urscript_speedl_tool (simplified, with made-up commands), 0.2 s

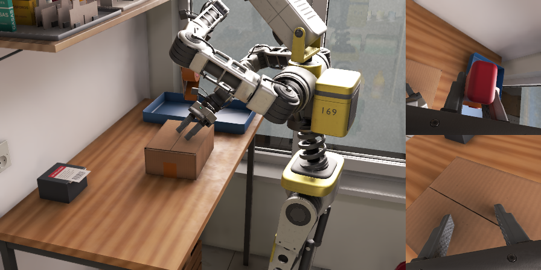R -69 753 1629, -70 61 -37, -46 0 89, 60. L -66 459 1729, -54 68 49, 22 -45 86, 22. Base. Camera 873, 0 42 91, 100 0 0

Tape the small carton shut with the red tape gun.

right: speedl(in_tool([0.000, 0.000, 0.000, 0.00, 0.00, 0.00]), a=5)
right: rq_move(115)
left: speedl(in_tool([-0.134, 0.072, 0.163, 0.44, 0.02, 0.34]), a=5)
left: rq_move(255)
set_base([0.000, 0.000, 0.00])
